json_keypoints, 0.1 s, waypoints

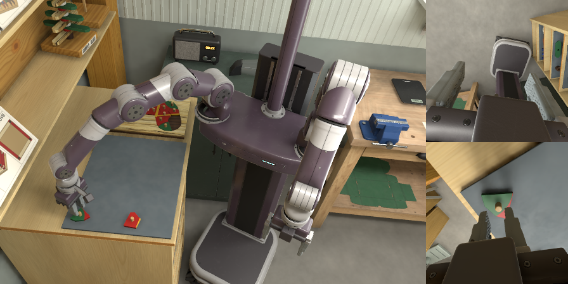R 520 -457 67, 0 0 -100, -100 -8 0, 25. L 394 207 235, 0 0 -100, 0 -100 0, 94. Base. Camera 950 193 1127, -64 -27 -72, -45 89 7
{"right": {"points": [519.5, -456.6, 187.2, 542.0, -455.0, 67.3, 497.5, -458.4, 67.2]}, "left": {"points": [394.5, 206.8, 355.3, 394.3, 149.9, 235.3, 394.3, 263.9, 235.3]}, "base": [0.0, 0.0, 0.000]}

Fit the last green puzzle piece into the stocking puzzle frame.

{"right": {"points": [517.7, -458.6, 168.0, 540.4, -457.0, 48.1, 495.9, -460.6, 48.0]}, "left": {"points": [394.3, 206.8, 355.3, 394.1, 149.8, 235.4, 394.1, 263.8, 235.3]}, "base": [-0.1, -0.1, 0.000]}
